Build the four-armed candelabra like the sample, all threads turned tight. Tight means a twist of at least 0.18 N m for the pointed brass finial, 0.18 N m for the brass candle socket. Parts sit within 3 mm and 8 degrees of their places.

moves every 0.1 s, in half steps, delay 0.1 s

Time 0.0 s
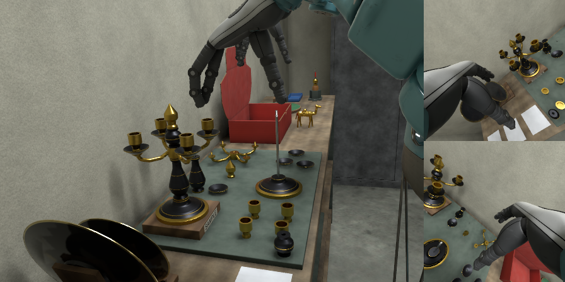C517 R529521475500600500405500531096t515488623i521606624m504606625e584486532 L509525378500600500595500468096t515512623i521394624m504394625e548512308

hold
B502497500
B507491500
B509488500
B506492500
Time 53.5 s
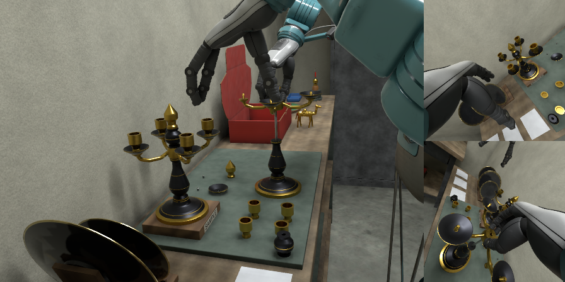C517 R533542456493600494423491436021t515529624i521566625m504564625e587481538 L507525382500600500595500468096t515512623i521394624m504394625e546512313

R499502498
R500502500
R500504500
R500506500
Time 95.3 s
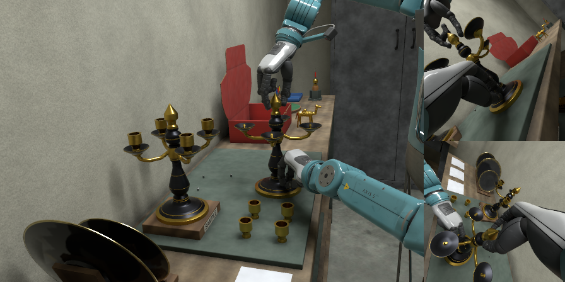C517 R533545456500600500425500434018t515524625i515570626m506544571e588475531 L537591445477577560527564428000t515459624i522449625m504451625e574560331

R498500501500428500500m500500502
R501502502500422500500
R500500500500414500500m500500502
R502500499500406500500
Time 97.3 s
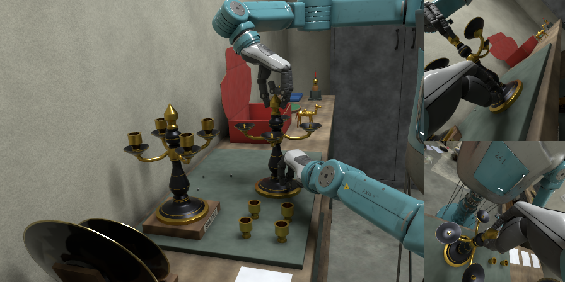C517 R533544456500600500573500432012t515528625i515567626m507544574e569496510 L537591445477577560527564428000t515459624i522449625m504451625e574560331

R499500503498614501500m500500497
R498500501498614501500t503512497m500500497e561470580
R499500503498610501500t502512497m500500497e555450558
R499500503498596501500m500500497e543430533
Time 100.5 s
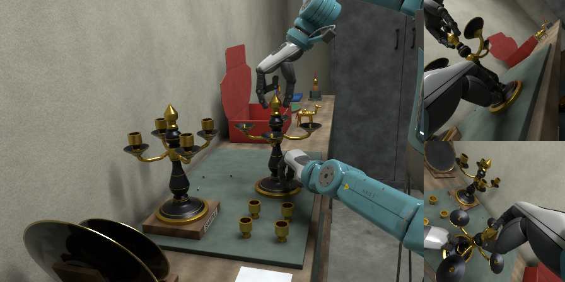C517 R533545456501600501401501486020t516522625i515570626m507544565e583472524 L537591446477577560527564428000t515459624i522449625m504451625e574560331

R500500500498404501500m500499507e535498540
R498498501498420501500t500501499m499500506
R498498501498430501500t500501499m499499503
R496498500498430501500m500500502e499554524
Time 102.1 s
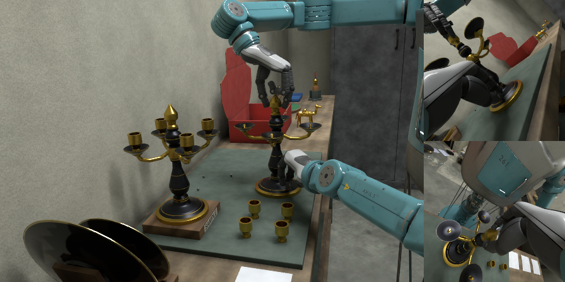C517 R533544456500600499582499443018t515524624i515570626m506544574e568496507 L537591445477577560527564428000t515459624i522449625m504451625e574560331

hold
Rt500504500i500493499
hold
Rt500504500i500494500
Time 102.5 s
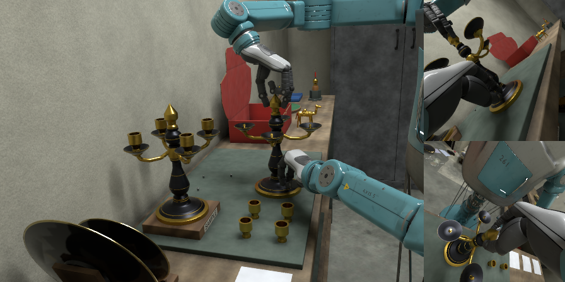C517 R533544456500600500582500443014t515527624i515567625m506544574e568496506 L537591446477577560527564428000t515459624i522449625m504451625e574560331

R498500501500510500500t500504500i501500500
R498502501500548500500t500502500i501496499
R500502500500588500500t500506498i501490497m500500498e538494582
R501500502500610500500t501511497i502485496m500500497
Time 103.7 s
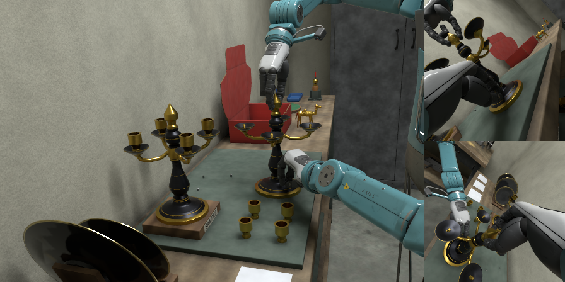C517 R533545456500600501432501426011t515528624i516566625m507544566e588473530 L537591446477577560527564428000t515459624i522449625m504451625e574560331

R501500502500566500500m500500497e495506498
R501500502500574500500
R498498501500588500500
R498498501501600502500t502511497m500501499
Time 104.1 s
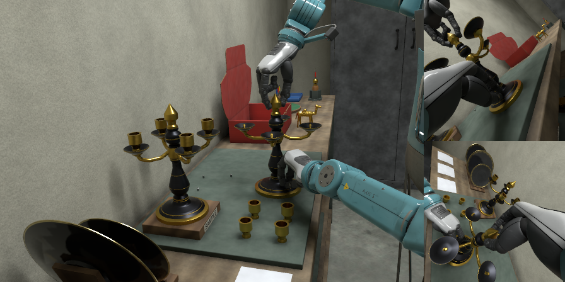C517 R533545456501600500404501472012t515528624i516566625m507544563e585473527 L537591446477577560527564428000t515459624i522449625m504451625e574560331

R500498500501608502500
R498498501500612500500e449490412
R498498501500614500500
R500498500500614500500e459498404
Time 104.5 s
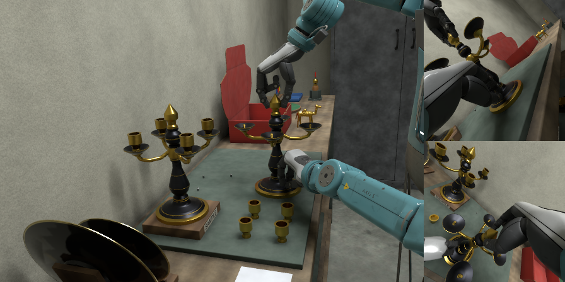C517 R533545456501600500413501550013t515527624i516564625m507545563e575472510 L537591446477577560527564428000t515459624i522449625m504451625e574560331

R500500500500614500500
R500498500502604499500
R500498500502564499500t502514497i501489497
hold
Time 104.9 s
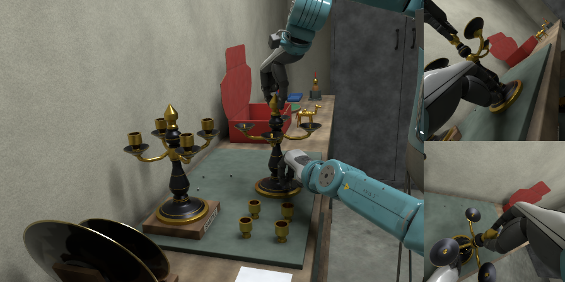C517 R533545456501600500465500594013t515527624i515565625m507545563e569474496 L537591445477577560528564428000t515459624i522449625m504451625e574560331

hold
hold
Rt502509498i501492498
R500500500500492500500t500503499i500497499
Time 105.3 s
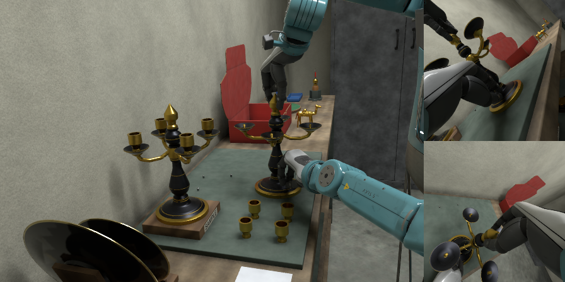C517 R533545456500600500465500594013t515528624i515565625m507545563e569475495 L537591446477577560527564428000t515459624i522449625m504451625e574560331

R498500501500454500500t500499500i500501500
R499500503500412500500t500499500i500501500e523482560
R501500502500390500500t500498500i500502500
R503500501500386500500t499498500i500503500e542488591
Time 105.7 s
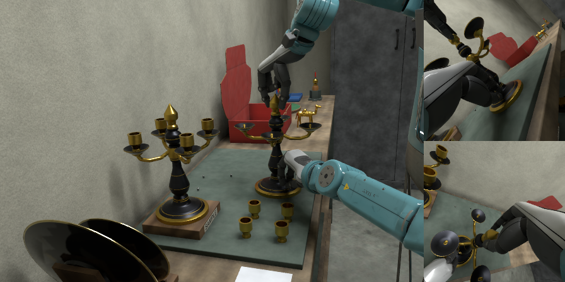C517 R532545456500600500423500563016t515525625i515567625m507545563e573472506 L537591445477577560527564428000t515459624i522449625m504451625e574560331

R502500499500386500500i500502500
R502500499500386500500e551510594
R501500502497386499500m500499505
R501502502497388499500i500501500m500498507e549506565
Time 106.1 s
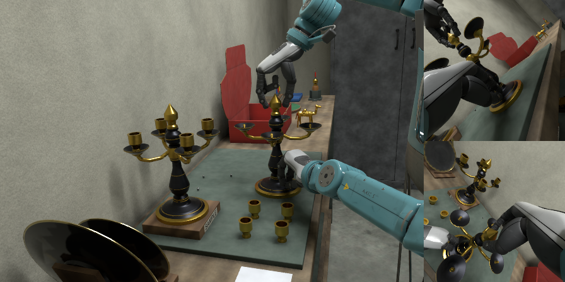C517 R533545456500600501400500496018t515524625i515569625m507545563e580472520 L537591446477577560527564428000t515459624i522449625m504451625e574560331

R500502500498404501500m500498508
R500498500498422501500m500500505
R498500501500430500500t500501500m500501503
R496500501500430500500m500500502e499548520
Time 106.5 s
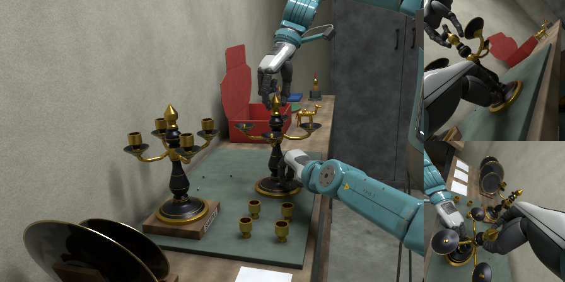C517 R533545456501600501424501435018t515523625i515570625m507543571e588474530 L537591445477577560527564428000t515459624i522449625m504451625e574560331

R498500501500428500500m500500502
R500500500500426500500
R500500500500418500500
R502502499500406500500m499501501
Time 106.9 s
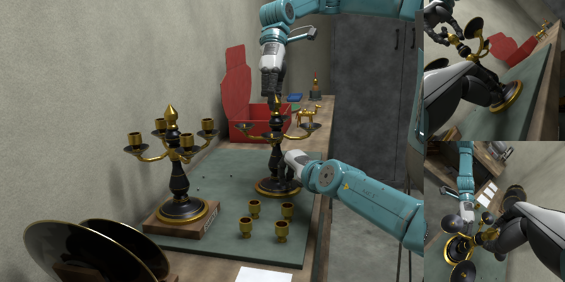C517 R532544456500600501467501406017t515524625i515570625m507543573e586485533 L537591446477577560527564428000t515459624i522449625m504451625e574560331

R500502500500396500500
R499500498500390500500e443528425
R499500498500388500500
R502500499501386502500e447504402
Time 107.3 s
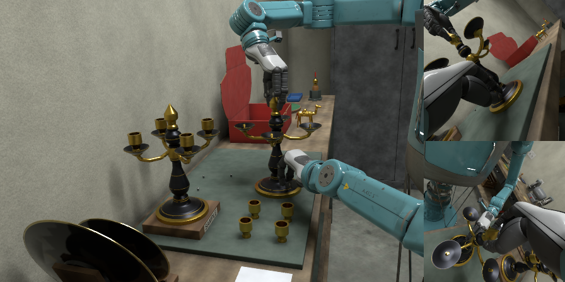C517 R532545456500600500542500409018t515524625i515570625m506544574e576496523 L537591446477577560527564428000t515459624i522449625m504451625e574560331

R502502499501406502500
R500500500503450501500
hold
hold
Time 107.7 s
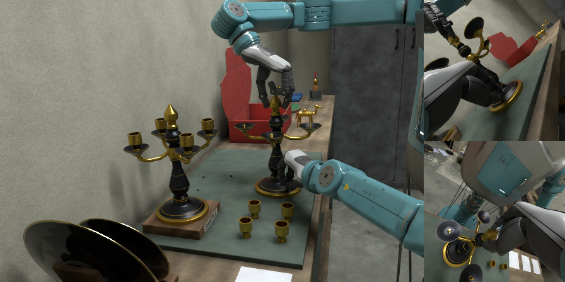C517 R533545456500600499582500443018t515524625i515570625m506544574e568497507 L537591446477577560527564428000t515459624i522449625m504451625e574560331

hold
R498500501t500506500i500495500
hold
R501500502500502500500t500505500i500495500
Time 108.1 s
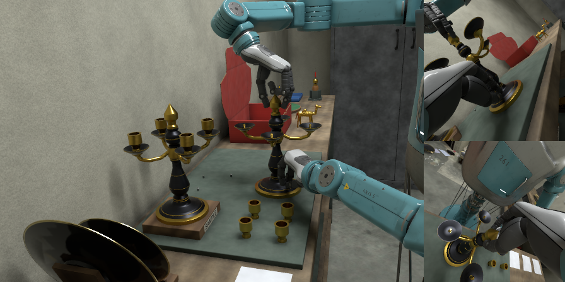C517 R533545456500600500582500443013t515528625i515568626m506544574e568497506 L537591446477577560527564428000t515459624i522449625m504451625e574560331

R500500500500510500500t500502499i500497499
R500500500500548500500t501507498i501492498m500500499e517498543
R500500500500588500500t502512497i502488497m500500497
R499500503500608500500t502514496i502487496e551488594
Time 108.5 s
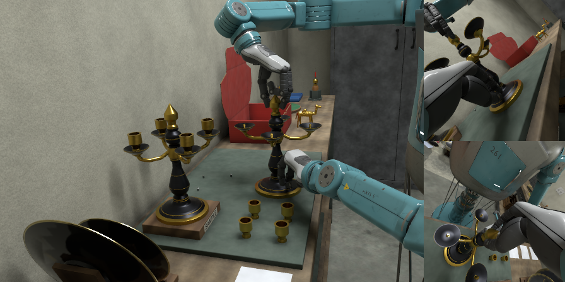C517 R533545456500600501559501419012t514529624i515567625m506544573e572496515 L537591445477577560527564428000t515459624i522449625m504451625e574560331

R499500503500614500500i502487496m500500497
R501500502498612501500m500500497
R501498502498608501500m500500497e555452560
R498498501498596501500m500500497e543426533
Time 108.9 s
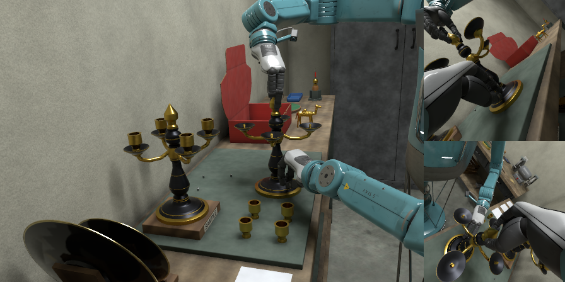C517 R533545456500600501492501400011t514530624i516567625m506544569e581493528 L537591446477577560527564428000t515459624i522449625m504451625e574560331

R498500501498582501500
R500498500498574501500t502512497m500500497
R500498500500570500500i501487497m500500497
R500500500500568500500t501509498i500490498e503462486
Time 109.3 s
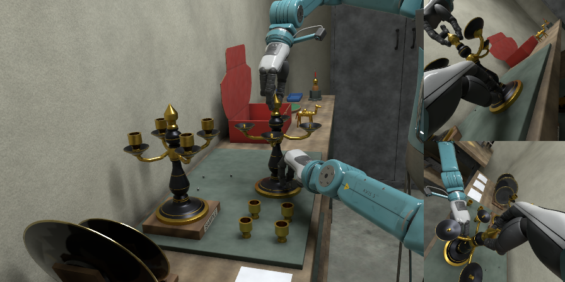C517 R533545456500600501432501426011t515529624i516567625m506544565e588474531 L537591446477577560527564428000t515459624i522449625m504451625e574560331

R500500500500568500500m500501498
R500500500498576501500
R498500501498590501500m500501498
R498500501500602500500t501506499i501493499m500500499
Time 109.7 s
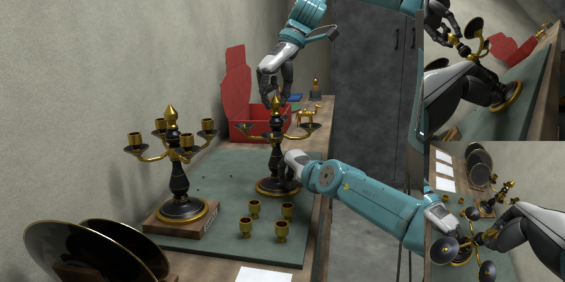C517 R533545456500600500403500474012t515529624i515567625m506545563e585472526 L537591446477577560527564428000t515459624i522449625m504451625e574560331

R498500501500608500500m500500501e453482422
R498500501500612500500
R498500501500614500500t501509498i501493498
R498500501500614500500t502511497i501493498e458506409
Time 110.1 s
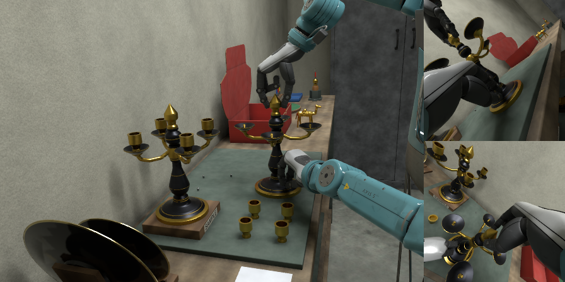C517 R533545456500600500409501542013t515527625i515566626m506545564e577470514 L537591446477577560527564428000t515459624i522449625m504451625e574560331

R498500501500614500500t502512497i501491498m500500499
R500500500502602499500t503514496i501491497
R500500500502560499500t503516496i501489497
Re498496484
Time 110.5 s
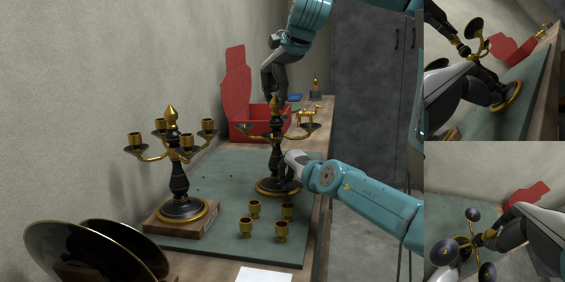C517 R533545456500600500464500593012t514528624i515565625m506545563e569473495 L537591445477577560528564428000t515459624i522449625m504451625e574560331

hold
Rt503514496
Rt502510498i501492498
Rt500503499i500498499
R498500501498490501500t500499500i500501500
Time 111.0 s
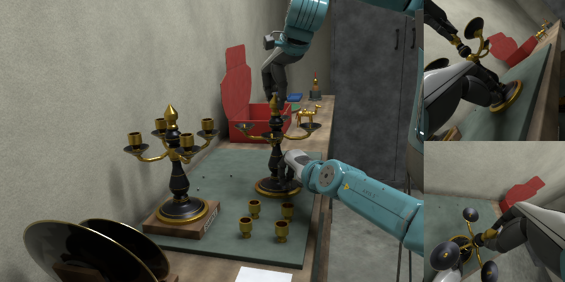C517 R533545456500600500465500594013t514528625i515565625m506545563e569472494 L537591446477577560527564428000t515459624i522449625m504451625e574560331

R496502501498450501500t500499500i500501500
R498500501500410500500t500499500i500502500
R501500502500390500500t500498500i500503500e534484581
R501500502499386498500i500502500
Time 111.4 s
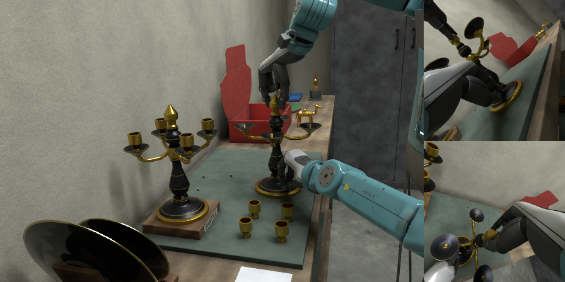C517 R532545456500600500429500570016t514525625i515567625m506545563e573470505 L537591446477577560527564428000t515459624i522449625m504451625e574560331

R502500499499386498500
R502502499500386500500t500499500m500500501e550514596
R501502502500386500500t501500500m500499505
R501500502499390498500m500498507e548502563
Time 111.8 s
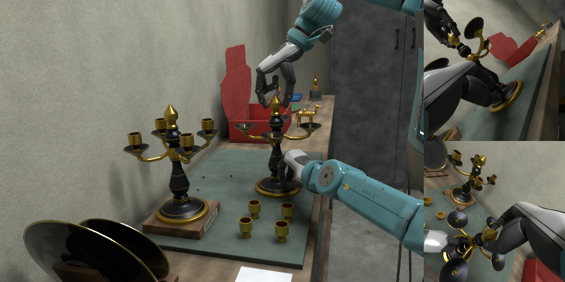C517 R533545456500600501400500494018t514524625i515569625m506545563e583472524 L537591446477577560527564428000t515459624i522449625m504451625e574560331

R500500500497406499500i500501500m500499507e533496536
R499498498498422501500m500500505
R498500501498430501500m500501503
R496500501498430501500m500500502e496560523
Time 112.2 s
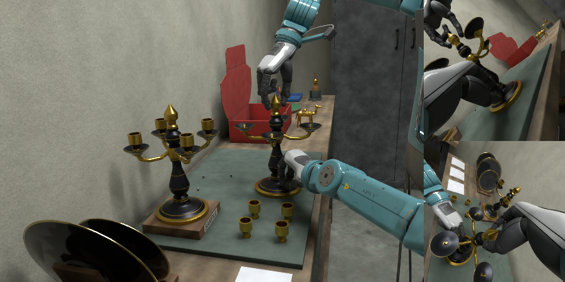C517 R533545456501600501425501434018t515524625i515570625m506543571e588473530 L537591445477577560527564428000t515459624i522449625m504451625e574560331

R498500501500428500500m500500502e486590520
R500500500500426500500m500500502
R500500500500416500500
R500500500500402500500
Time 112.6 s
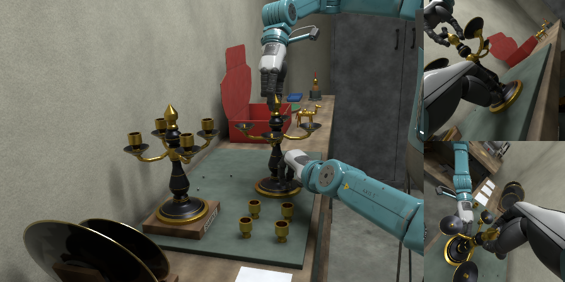C517 R532545456501600501468501405018t515524625i515570625m506543573e584490532 L537591446477577560527564428000t515459624i522449625m504451625e574560331

R502502499500392500500
R500502500500388500500
R499500498501386502500e441510407
R499500498501386502500
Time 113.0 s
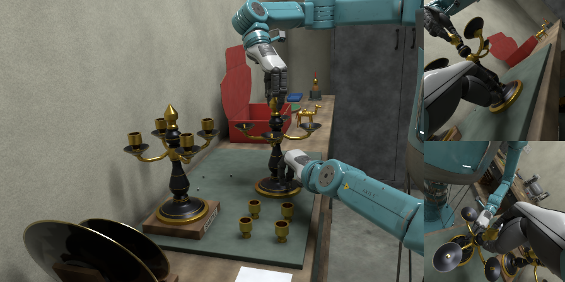C517 R532545457500600500544500410018t515524625i515570625m506543574e572497517 L537591446477577560527564428000t515459624i522449625m504451625e574560331

R500500500501414502500
R500500500502460499500
R501500502503490501500
hold
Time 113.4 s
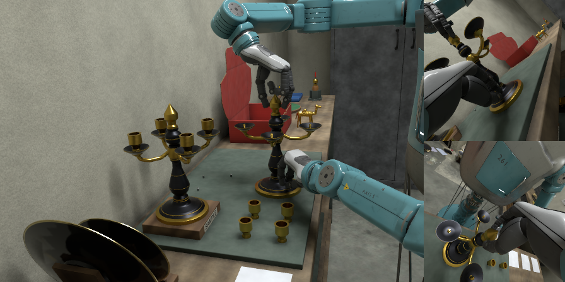C517 R533545456501600499581499442018t515524625i515570625m506543574e568498507 L537591446477577560527564428000t515459624i522449625m504451625e574560331

Rt500502500
Rt500506500i500495500
Rt500506500
R501502502502502499500t500506500i500495500
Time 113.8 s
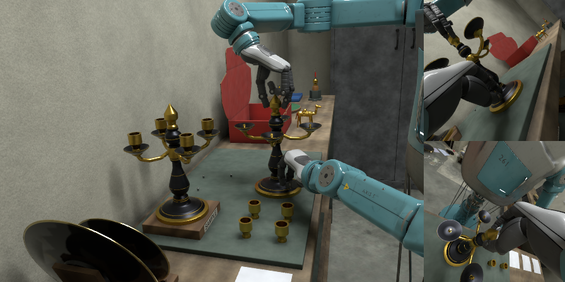C517 R533545456500600500582500442014t515527625i515568625m506543574e568498507 L537591446477577560527564428000t515459624i522449625m504451625e574560331

Rt500502499i500498499
R500502500500530500500t501506498i501493498m500500499e511494528
R500500500500574500500t502511497i502488497m500500497
R499500503500604500500t502514496i502487497
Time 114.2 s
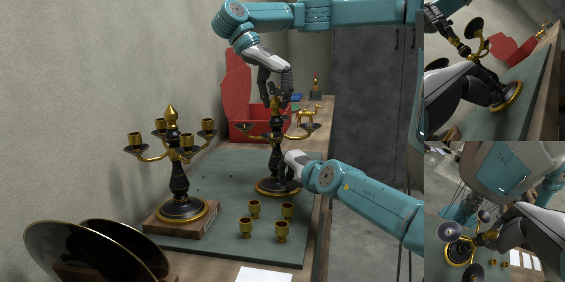C517 R533545456500600500576500435012t515528624i515567625m506543574e569497509 L537591445477577560527564428000t515459624i522449625m504451625e574560331

R499500503500612500500m500500497e558488595
R501500502498612501500t502512497m500500497
R500500500498612501500m500500497
R498498501498602501500m500500497e546436542
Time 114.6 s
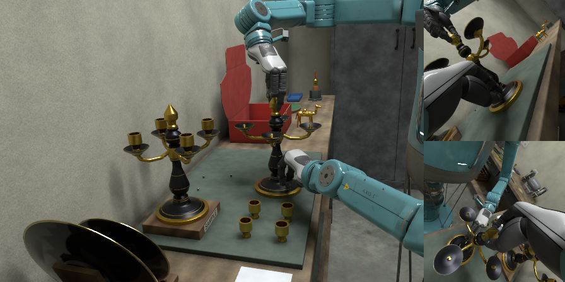C517 R533545456500600501509501400010t515530624i516567625m506543570e579495527 L537591446477577560527564428000t515459624i522449625m504451625e574560331

R498498501498588501500
R498500501500578500500m500500497
R500500500500572500500
R501500502500570500500e505462490
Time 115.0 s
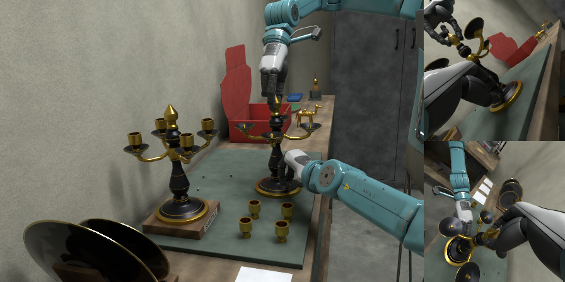C517 R533545456501600501445501416011t515529624i516567625m506543566e587481533 L537591445477577560527564428000t515459624i522449625m504451625e574560331

R500500500500570500500m500501498
R498500501500576500500
R498500501498588501500
R498500501499600503500
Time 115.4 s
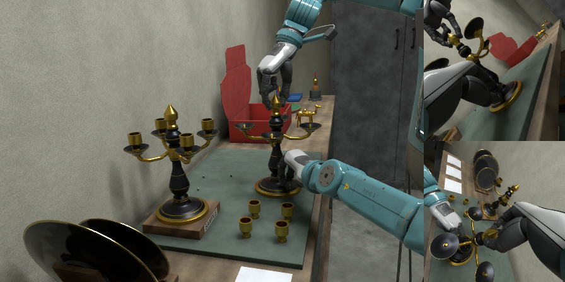C517 R533545456501600501407501462011t515529624i516567625m506544564e585474528 L537591446477577560527564428000t515459624i522449625m504451625e574560331

R498500501501608502500e451490429
R498500501500612500500e449486412
R498500501500614500500
R498500501500614500500e457500405
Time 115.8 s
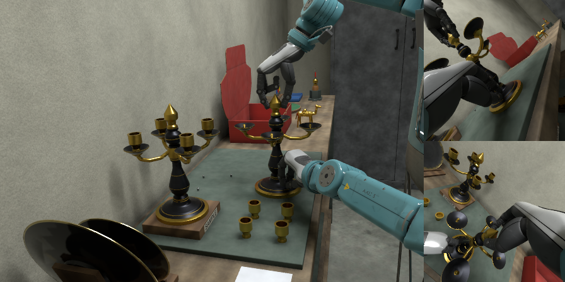C517 R533545456501600500404501529012t515529625i516566625m506544563e577473516 L537591446477577560527564428000t515459624i522449625m504451625e574560331

R499500503500614500500
R499500503502606499500
R499500503502568499500
R499500503500526500500
